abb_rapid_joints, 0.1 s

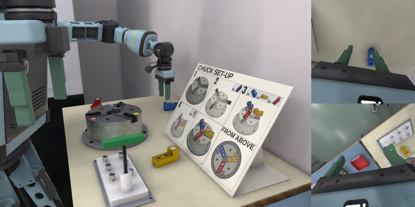R joints 4 113 16 125 -66 85 -142, 312 -388 300, 0 0 -100, 0 100 0, 110. L joints 99 50 -105 83 -88 75 -125, 514 352 94, 0 -1 -100, -39 92 -1, 58. Torso joints 509. Base. Camera 489 -750 413, -2 95 -31, 100 1 -2
T_ROB_R: MoveAbsJ [4.3,112.5,15.9,125.1,-66.0,85.0,-141.8], vmax, fine, tool0;
T_ROB_R: g_MoveTo 110.0;
T_ROB_L: MoveAbsJ [99.2,50.3,-104.7,83.1,-88.0,74.6,-124.5], vmax, fine, tool0;
T_ROB_L: g_MoveTo 58.3;
Set_torso [508.6];
Set_base [0.0,0.0,0.0];

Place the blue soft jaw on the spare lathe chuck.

T_ROB_R: MoveAbsJ [3.8,112.7,15.9,125.0,-66.1,84.7,-141.9], vmax, fine, tool0;
T_ROB_L: MoveAbsJ [97.2,48.9,-105.4,72.1,-86.3,72.6,-125.3], vmax, fine, tool0;
Set_torso [509.6];
Set_base [0.0,0.1,0.0];
